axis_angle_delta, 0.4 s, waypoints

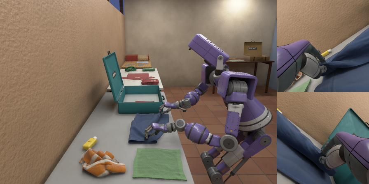R 473 -231 41, 63 -9 -77, 78 -1 63, 0, tips 18 49 121, 21 62 127, 3 54 123, -12 52 122. L 592 151 40, 64 -1 -77, -77 1 -64, 0, tips 16 -46 121, 22 -61 126, 3 -57 125, -12 -52 122. Base. Camera 611 1325 683, 3 -96 -28, -100 -3 -2

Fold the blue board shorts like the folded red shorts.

right position: -0.6 0.0 0.1; gripper: 0.4; thumb: -0.3 -1.3 0.3; index: -0.1 -0.4 -0.2; middle: 0.1 0.4 0.1; ring: 0.0 0.6 0.0
left position: -0.5 0.0 0.1; rotation: 0.47 0.80 -0.37 0.1; gripper: 0.5; thumb: -0.1 1.0 0.3; index: -0.1 0.3 -0.1; middle: 0.1 -0.1 0.0; ring: 0.0 -0.6 0.0
base: 0.0 0.0 0.0
